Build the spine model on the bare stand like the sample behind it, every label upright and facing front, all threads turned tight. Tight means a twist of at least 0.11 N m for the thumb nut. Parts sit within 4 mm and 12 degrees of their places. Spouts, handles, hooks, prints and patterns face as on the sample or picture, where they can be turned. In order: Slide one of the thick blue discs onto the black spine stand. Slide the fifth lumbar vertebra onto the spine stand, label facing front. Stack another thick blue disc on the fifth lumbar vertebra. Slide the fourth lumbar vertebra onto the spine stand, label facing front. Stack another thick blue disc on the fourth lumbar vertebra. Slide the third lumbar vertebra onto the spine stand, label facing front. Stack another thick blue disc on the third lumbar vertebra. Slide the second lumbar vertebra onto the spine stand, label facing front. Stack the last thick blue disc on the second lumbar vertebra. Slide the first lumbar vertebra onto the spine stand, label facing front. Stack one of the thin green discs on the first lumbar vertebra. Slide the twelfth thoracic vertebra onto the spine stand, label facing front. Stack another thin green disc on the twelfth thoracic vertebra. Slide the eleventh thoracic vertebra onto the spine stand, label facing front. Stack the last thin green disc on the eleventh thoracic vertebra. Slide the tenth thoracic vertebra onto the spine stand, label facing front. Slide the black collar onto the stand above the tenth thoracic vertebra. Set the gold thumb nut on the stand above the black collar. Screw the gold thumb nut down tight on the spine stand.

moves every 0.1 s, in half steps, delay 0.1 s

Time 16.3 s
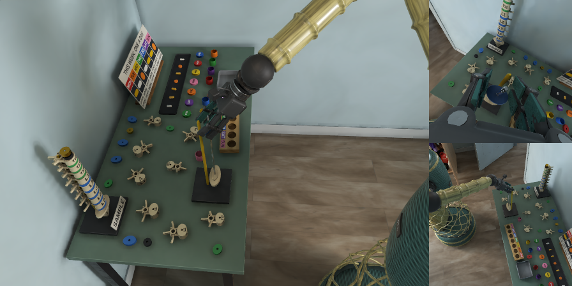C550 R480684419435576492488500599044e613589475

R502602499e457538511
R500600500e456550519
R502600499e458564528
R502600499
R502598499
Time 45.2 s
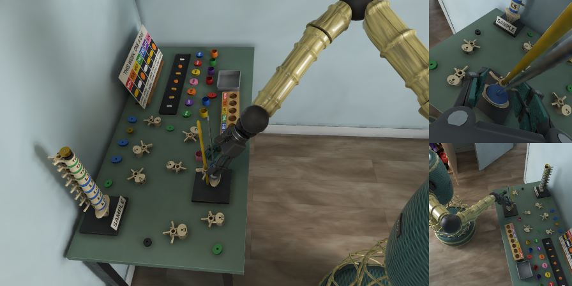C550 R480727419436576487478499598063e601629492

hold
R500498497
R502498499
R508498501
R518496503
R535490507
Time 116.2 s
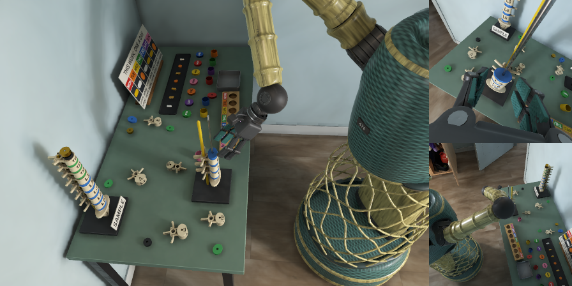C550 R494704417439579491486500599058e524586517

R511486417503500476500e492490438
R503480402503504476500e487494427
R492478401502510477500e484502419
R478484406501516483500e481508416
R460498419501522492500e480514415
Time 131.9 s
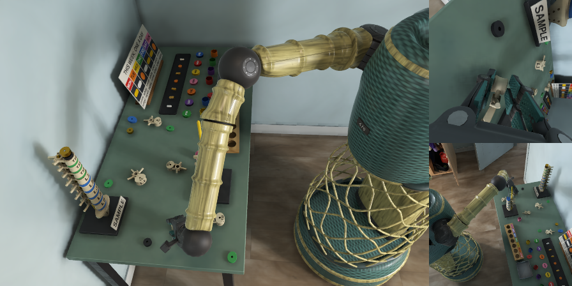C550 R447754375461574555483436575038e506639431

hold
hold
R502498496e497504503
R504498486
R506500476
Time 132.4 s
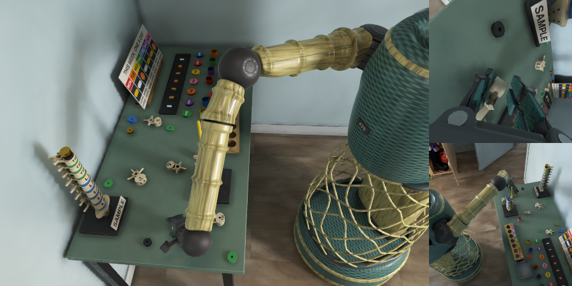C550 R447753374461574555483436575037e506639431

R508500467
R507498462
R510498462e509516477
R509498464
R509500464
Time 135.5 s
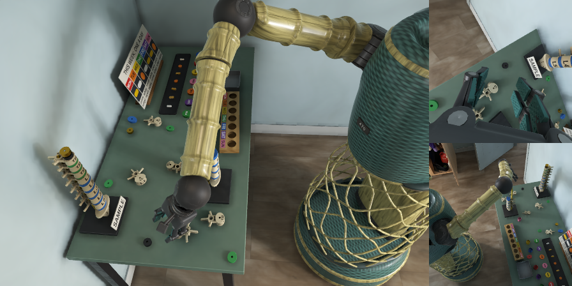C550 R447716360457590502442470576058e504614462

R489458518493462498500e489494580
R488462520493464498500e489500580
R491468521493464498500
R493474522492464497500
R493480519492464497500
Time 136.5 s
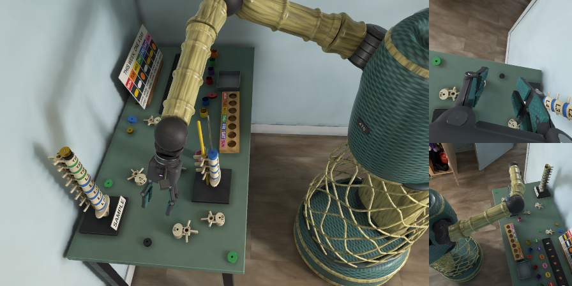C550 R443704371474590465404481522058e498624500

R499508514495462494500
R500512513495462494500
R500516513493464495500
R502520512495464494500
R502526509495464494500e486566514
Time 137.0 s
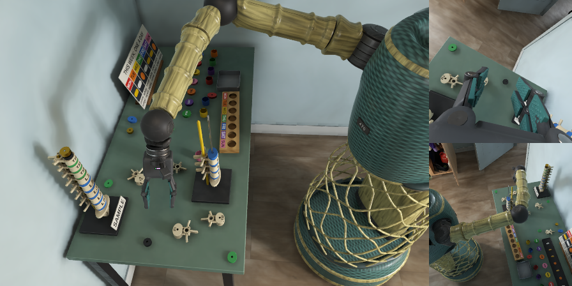C550 R443708374493589454402486487058e495638509

R502530506495464494500
R504534505494462492500
R505534503494462492500
R507538502496464493500
R507542499496464493500e492558481
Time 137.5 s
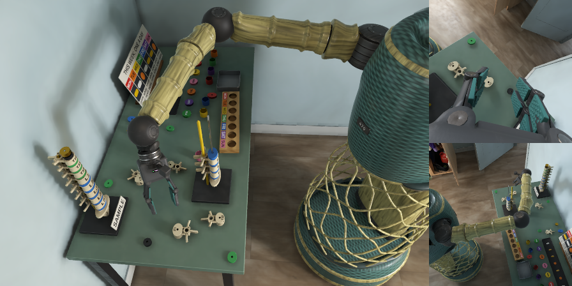C550 R444717376516586452411491454058e492654508

R507546496495464491500e492562475
R507550496497464490500e494558468
R507552496497466490500
R510554494497466490500
R509554492497466490500
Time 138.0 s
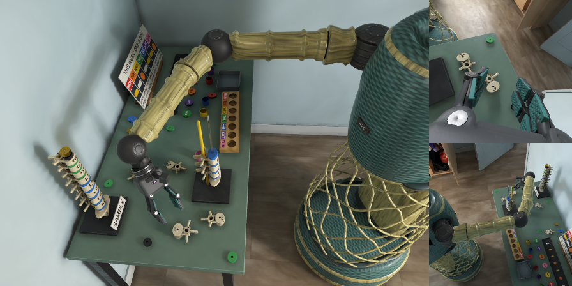C550 R446731375540582458431496427058e490670498

R508554491498468491500
R508550494499474493500
R506540495499480493500
R503532497500484494500e503530463
R503526497499486496500
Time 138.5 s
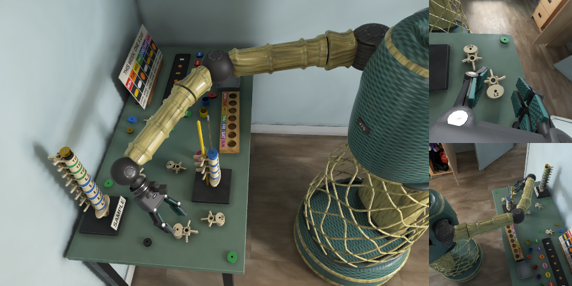C550 R447743374555577468450499413058e490680485

R502518499500492497500
R502508499500496500500
hold
hold
hold
hold
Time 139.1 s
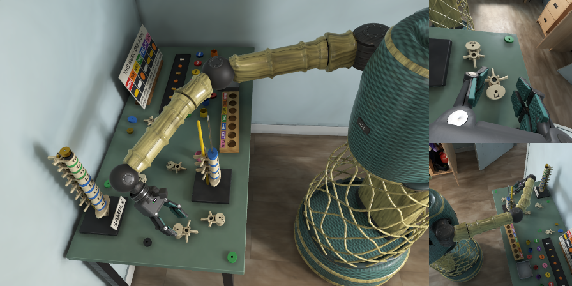C550 R447746374557577470454499411059e490682482

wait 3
R504506499502498499500
R506516498502496499500
R509528498500494500500
R509538498
R509536498500498500500
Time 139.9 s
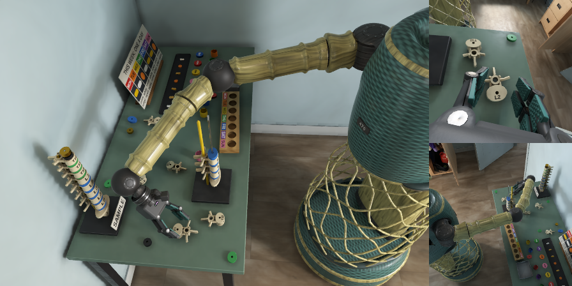C550 R449752373558576472457500410058e490684480

R507528496
R503518497
R502510499
hold
hold
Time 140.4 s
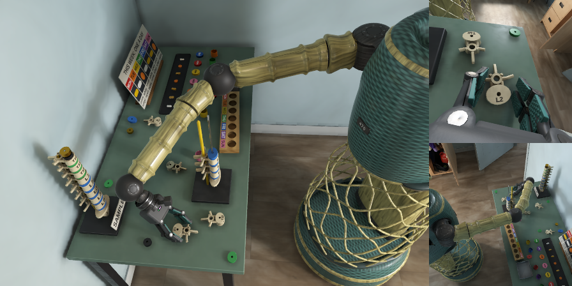C550 R450757373558576472457500410059e491686479

hold
hold
R500500500500500500475
hold
hold
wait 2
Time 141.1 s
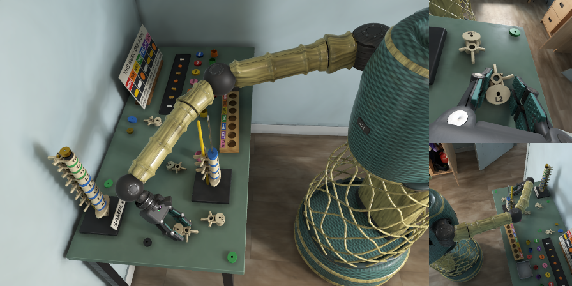C550 R450757373558576472457500410044e491686479

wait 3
R500498500
R500490500
R502480499e500496506
R502460499e499486511
R500444500500504500500e496474517
R498432507500518500500e494464542
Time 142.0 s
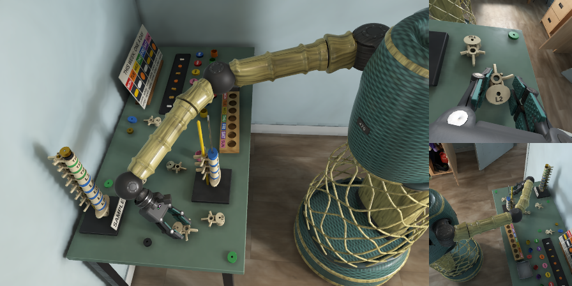C550 R450749373558577472456500410044e490683482

R496426514500530500500e496462569
R494432521500534500500
R493438522499536498500
R493442522499536498500
R495446525500536500500
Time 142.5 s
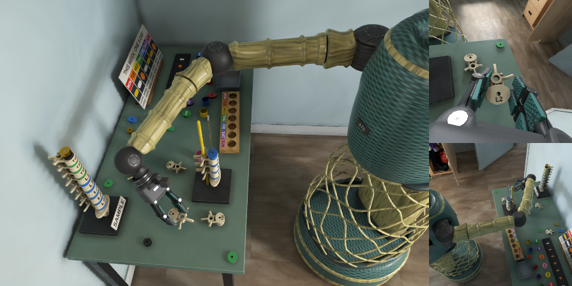C550 R448732377547577457432500426044e490672501

R495448528500536500500e511468575
R495450528499536498500e513470571
R495450528499538498500e516470571
R496452529500536500500
R498450531500536500500
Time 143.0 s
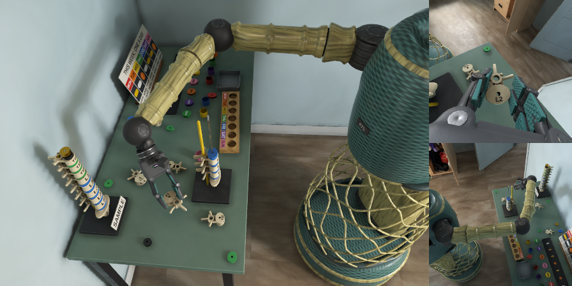C550 R447719385529576443411500455044e494663521

R499452530500536500500
R499452530500536500500
R499452530500536500500
R500452531502536499500e526452549
R502452530502534499500e525452542
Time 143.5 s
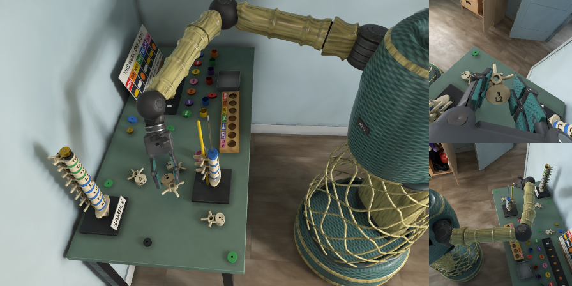C550 R446705393507576436401500488044e500649536

R501454528501534502500e527448538
R503456529501536502500e529442533
R506456529500536500500e530442532
R505454527500536500500e531442527
R505456527502538499500e531440521
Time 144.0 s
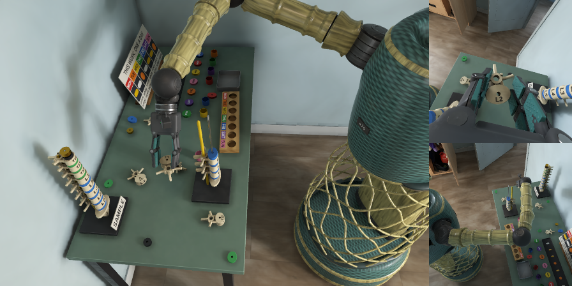C550 R447691403483576437403500526044e508634546

R508458528502536499500e531440518
R508458528501536502500e532438512
R509458526503536500500e530442511
R511460525502536499500e529446507
R512462524500538500500e528448502
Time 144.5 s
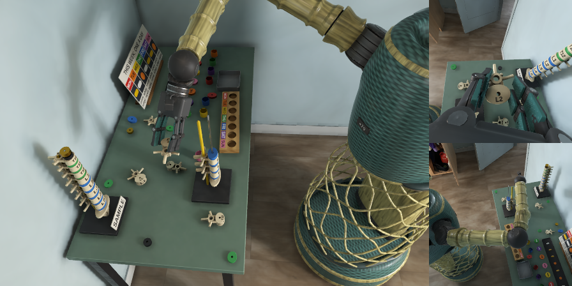C550 R449681410465577446416500554044e517618550

R514462522500538500500e526452499
R515462521502536499500e523454496
R515464521502536499500e522456492
R516466518500536500500e519458489
R519468516501538502500e517458483
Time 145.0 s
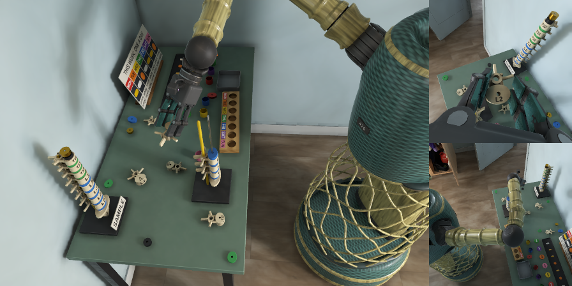C550 R453671416449577461440500580044e524606549

R520468514503538500500
R522470513502536499500
R523472512502536499500
R525474510500538500500
R528476508500538500500e511460464
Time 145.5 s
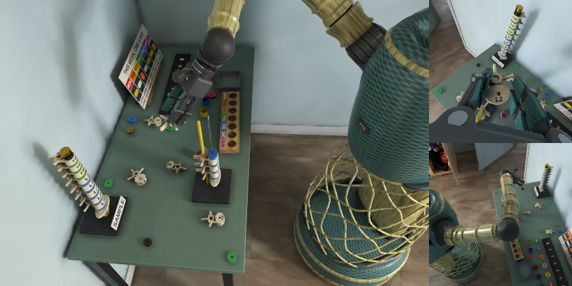C550 R459663420439577482472500596044e528594543

R531478505502536499500e510462460
R529480504502536499500e512460456
R531482500502538499500e511460451
R534484497503538500500e508462448
R536486496501536502500
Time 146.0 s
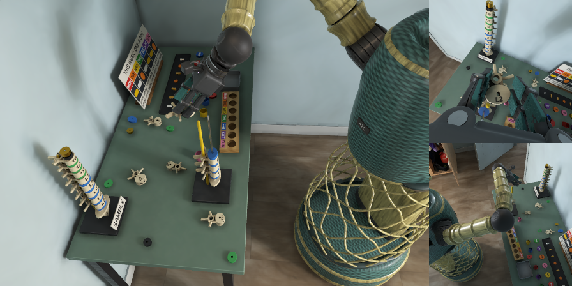C550 R467657422436577504507500600044e532583531

R535488494500534500500
R532492494502530499500
R526494494502526499500
R520496493500520500500
R519496494500516500500e501490473
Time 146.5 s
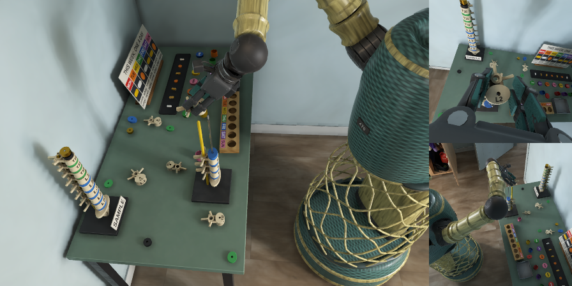C550 R476654420440577523536500593044e535575519

R517498496500514500500e499494477
R513500494500514500500e502492477
R509498495e501494483
R506498498500504500500e501496492
Re500500497
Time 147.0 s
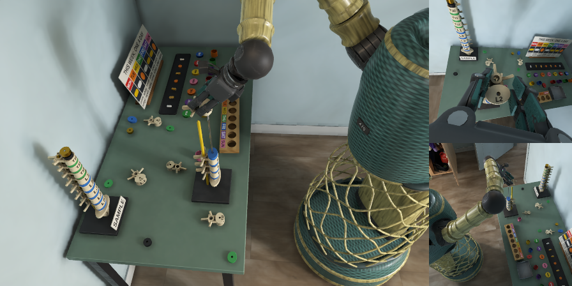C550 R479654419442577529545500589044e535574514

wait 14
R502498499
hold
hold
R502500499
hold
hold
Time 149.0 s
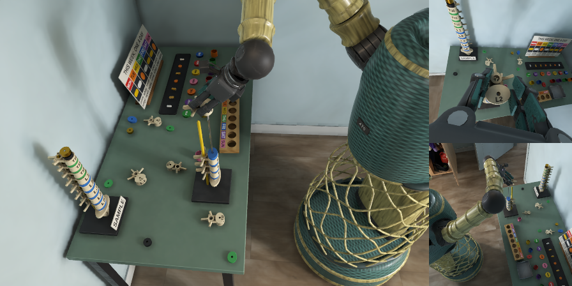C550 R479654419443577529545500589044e535574514

R503506500
R503514500
R503520500500500503500
R500524500
R502522499
R502516499e490508498
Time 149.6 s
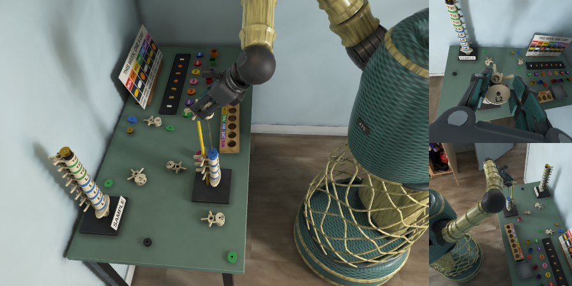C550 R480659419442576529545501589044e534574513

R500510500
R500506500
hold
hold
R502500499
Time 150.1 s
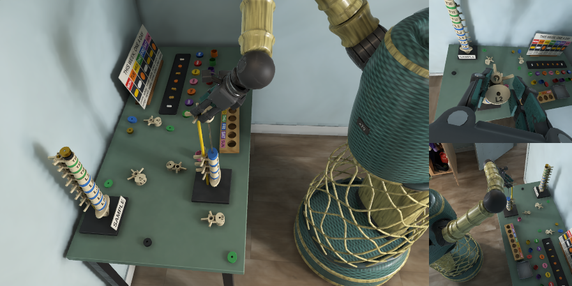C550 R480661419442576529545501589044e533575513

hold
hold
R500508500
R500520500
R500538500
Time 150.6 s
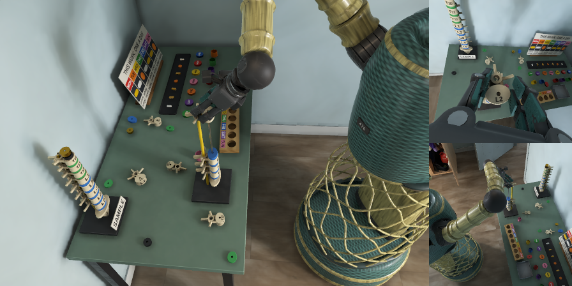C550 R480663419442576529545501589044e532576512

R500556500e477520488
R500576500e467528483
R500590500e465530477
R502594499e462534474
R504594499e461536473
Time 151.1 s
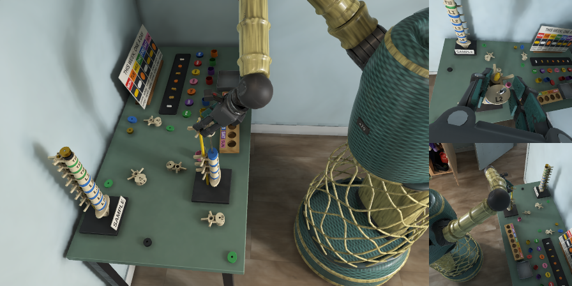C550 R479682419442576529546501589044e524583507

R503584500e467534473
R502570499e472530479
R502552499
R503536500
R503522500
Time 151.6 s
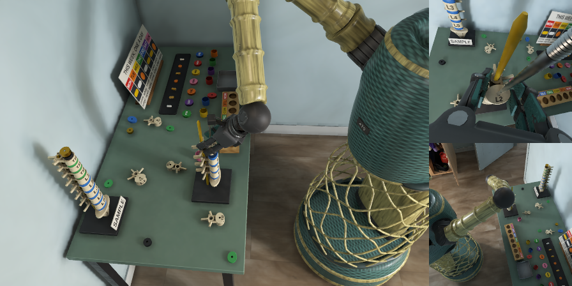C550 R480702419442576529546501589044e517590500

R502510499
hold
hold
R502502499500500500516
hold
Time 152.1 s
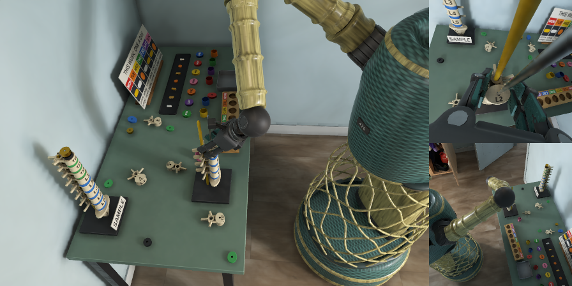C550 R480704419442576529545501589045e516591500

hold
hold
R501498502
hold
R503498497
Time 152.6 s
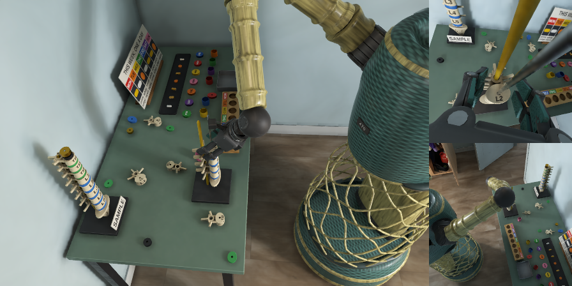C550 R480704419442576529545501589060e516591500

R510496494
R525494486
R541490478e504492480
R555484475e508488475
R567482474500502500500e512480468
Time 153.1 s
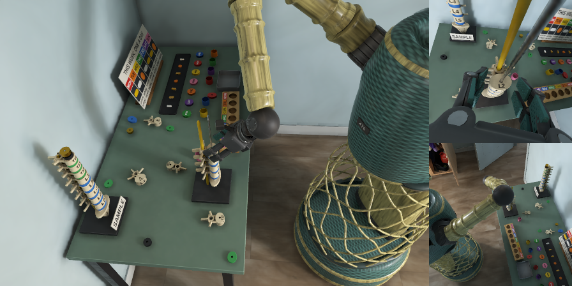C550 R488702415442576529545501589060e518588496

R564482495500508500500e516478479
R549484529500516500500e516482507
R525490566502522499500e514488538
R500492592502528499500e511494562
R482496602500532500500e510502576
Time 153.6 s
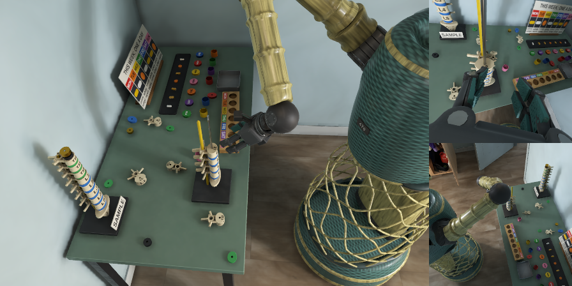C550 R499698426447576538559501581060e522584501

R469500603500532500500e507508579
R458504599502530499500e505514574
R449506594502530499500e503518568
R441510587500530500500e499524561
R434514583500530500500e497526552
